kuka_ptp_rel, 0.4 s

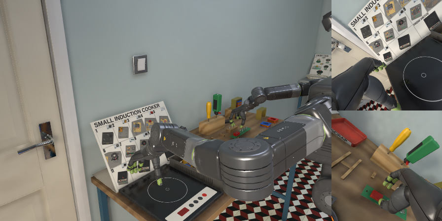R joints 72 58 -83 100 50 -56 51, 542 -284 79, 0 0 -100, 100 3 0, 36, tips 15 22 124, 24 73 126, 6 72 126, -10 40 66, -21 39 59. L joints 54 87 -60 104 72 -47 23, 453 470 134, 0 0 -100, -100 -1 0, 96, tips 15 12 123, 21 -106 124, 4 -106 125, -13 -107 122, -28 -104 102. Torso joints 286. Base. Camera -135 940 627, 69 -65 -32, -69 -72 -2

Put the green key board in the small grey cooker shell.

R: PTP_REL {A1 -0.41, A2 -0.15, A3 -0.07, A4 -0.28, A5 -0.39, A6 0.38, A7 0.15}
